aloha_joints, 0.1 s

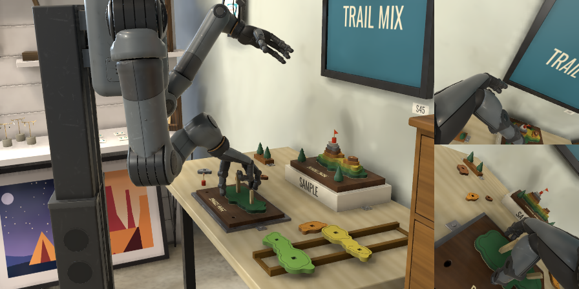R joints 1 10 -76 97 -32 -71 61, 316 115 44, 4 -6 -100, 94 35 2, 83, tips 17 -3 123, 28 96 125, 6 97 125, -13 40 66. L joints 1 18 35 135 50 -90 60, 490 378 405, 43 -72 -54, -79 -60 17, 96, tips 17 13 122, 29 -106 123, 6 -107 125, -18 -107 121. Torso joints 834. Base. Camera 111 -1261 566, 10 96 -27, 99 -11 -3
[0.021, 0.318, 0.610, 2.358, 0.878, -1.575, 1.041, 1.00, 0.017, 0.013, 0.122, 0.029, -0.106, 0.123, 0.006, -0.107, 0.125, -0.018, -0.107, 0.121, 0.021, 0.171, -1.324, 1.685, -0.553, -1.232, 1.073, 0.86, 0.017, -0.003, 0.123, 0.028, 0.096, 0.125, 0.006, 0.097, 0.125, -0.013, 0.040, 0.066, 0.834, 0.000, 0.000, 0.000]

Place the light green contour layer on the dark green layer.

[0.021, 0.318, 0.608, 2.361, 0.876, -1.575, 1.042, 1.00, 0.017, 0.013, 0.122, 0.029, -0.106, 0.124, 0.006, -0.107, 0.125, -0.018, -0.107, 0.121, -0.017, 0.261, -1.281, 1.800, -0.541, -1.235, 1.054, 0.81, 0.017, -0.001, 0.123, 0.028, 0.094, 0.125, 0.006, 0.094, 0.125, -0.013, 0.040, 0.067, 0.834, 0.000, 0.000, 0.000]
